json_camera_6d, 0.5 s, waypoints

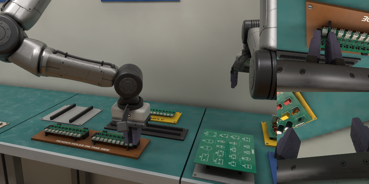R 364 -22 899, 7 92 38, -83 -16 53, 94. L -16 129 786, 5 91 40, -94 -10 34, 12. Base. Camera 1186, 0 -96 -28
{"right": {"position": [0.364, -0.022, 0.899], "rotation": [-0.552, 0.359, -0.753, -0.831, -0.157, 0.534], "gripper": 0.094}, "left": {"position": [-0.016, 0.129, 0.786], "rotation": [-0.348, 0.395, -0.850, -0.936, -0.098, 0.338], "gripper": 0.012}, "base": [0.000, 0.000, 0.000]}

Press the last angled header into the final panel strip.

{"right": {"position": [0.364, -0.022, 0.899], "rotation": [-0.550, 0.359, -0.754, -0.832, -0.158, 0.532], "gripper": 0.094}, "left": {"position": [-0.022, 0.127, 0.787], "rotation": [-0.343, 0.309, -0.887, -0.939, -0.101, 0.328], "gripper": 0.012}, "base": [0.000, 0.000, 0.000]}
